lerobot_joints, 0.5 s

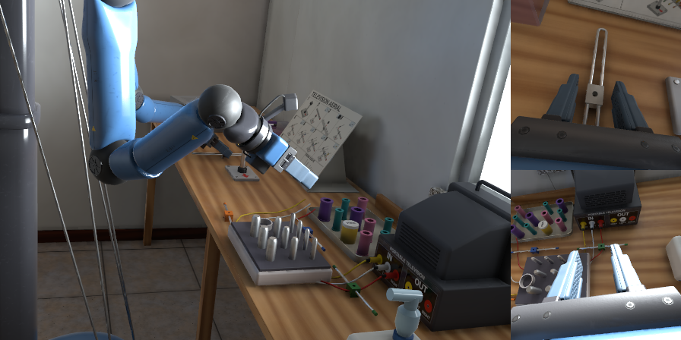R joints 55 -2 132 45 -93 138, 428 -439 284, 82 7 -57, 9 -100 0, 40. L joints 46 15 63 51 -48 109, 563 525 28, 81 0 -59, 0 -100 0, 46. Torso joints 736. Base. Camera -5 -1343 610, 33 89 -31, 94 -31 12
{"right_j1.pos": 55.2, "right_j2.pos": -2.1, "right_j3.pos": 132.1, "right_j4.pos": 45.4, "right_j5.pos": -93.3, "right_j6.pos": 138.3, "right_grip.pos": 43, "left_j1.pos": 45.7, "left_j2.pos": 15.1, "left_j3.pos": 63.4, "left_j4.pos": 51.3, "left_j5.pos": -48.1, "left_j6.pos": 108.9, "left_grip.pos": 49, "t1.pos": 735.8, "forward.pos": 0.0, "left.pos": 0.0, "turn_left.pos": 0.0}

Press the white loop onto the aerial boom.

{"right_j1.pos": 55.2, "right_j2.pos": -2.1, "right_j3.pos": 132.1, "right_j4.pos": 45.4, "right_j5.pos": -93.3, "right_j6.pos": 138.3, "right_grip.pos": 43, "left_j1.pos": 45.7, "left_j2.pos": 15.1, "left_j3.pos": 63.4, "left_j4.pos": 51.2, "left_j5.pos": -48.1, "left_j6.pos": 109.0, "left_grip.pos": 0, "t1.pos": 735.8, "forward.pos": 0.0, "left.pos": 0.0, "turn_left.pos": 0.0}
